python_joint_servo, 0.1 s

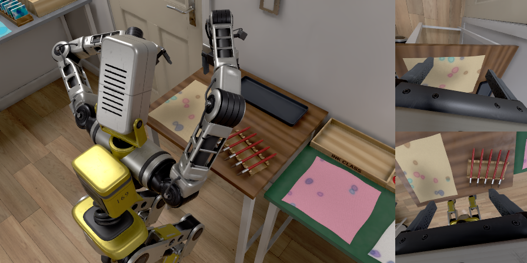R joints 154 12 -125 70 -29 102 -135, 396 -79 289, 0 0 -100, 0 -100 0, 110. L joints 135 67 -107 120 103 -86 -43, 405 258 135, 37 -9 -92, 92 -8 38, 110. Torso joints 228. Base. Camera -275 -635 1004, 47 47 -75, 68 -73 -3
right.servo_j([2.682, 0.208, -2.174, 1.223, -0.501, 1.778, -2.363])
right.gripper.move(0.110)
left.servo_j([2.362, 1.170, -1.865, 2.091, 1.803, -1.500, -0.758])
left.gripper.move(0.110)
torso.move(0.228)
base.move(0.000, 0.000, 0.000)

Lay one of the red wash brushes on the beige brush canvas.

left.servo_j([2.360, 1.183, -1.867, 2.101, 1.909, -1.637, -0.712])
